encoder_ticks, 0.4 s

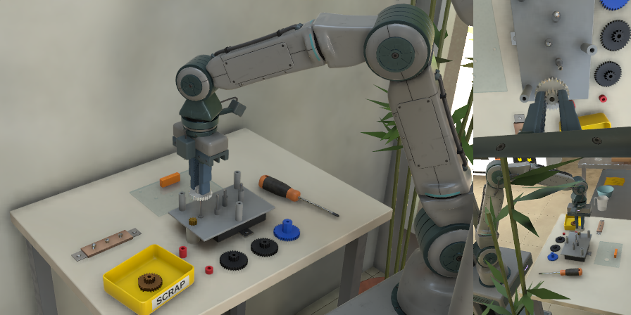R joints -50 17 -16 99 6 65 117, 442 282 965, 0 1 -100, -100 -9 0, 15. Torso joints 398. Camera -422 875 1617, 68 -54 -49, -61 -79 2
1484,2237,1862,3176,2112,2787,3374,15,398

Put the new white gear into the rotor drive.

1490,2237,1868,3180,2110,2782,3335,0,398
